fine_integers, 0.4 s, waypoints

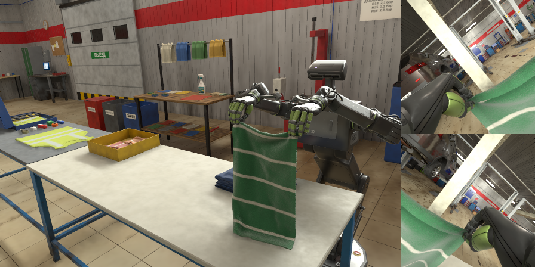R 677 -95 410, 59 4 -81, 80 7 59, 0, tips 16 43 122, 17 59 126, 4 55 125, -12 50 122, -28 52 109. L 680 148 406, 58 -1 -81, -81 2 -58, 1, tips 16 -37 124, 21 -53 126, 6 -54 126, -13 -46 122, -28 -49 110. Base. Camera 1607 640 729, -66 -69 -29, -71 71 -6
67736,-9504,41022,17874,19395,6339,0,1560,4257,12214,1711,5885,12577,420,5466,12500,-1240,4990,12177,-2790,5201,10941,68039,14770,40631,-18448,18828,-6016,120,1557,-3744,12438,2141,-5328,12619,566,-5400,12622,-1288,-4649,12167,-2769,-4882,10953,0,0,0

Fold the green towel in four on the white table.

67746,-9501,44701,17875,19388,6356,0,1998,7102,10635,1942,3737,11693,502,4557,12013,-1241,4983,12178,-2787,5197,10942,68014,14805,44284,-18436,18822,-6027,0,1965,-7385,10521,1904,-3158,11575,500,-4196,11971,-1286,-4720,12164,-2720,-4945,10941,-3,-9,5
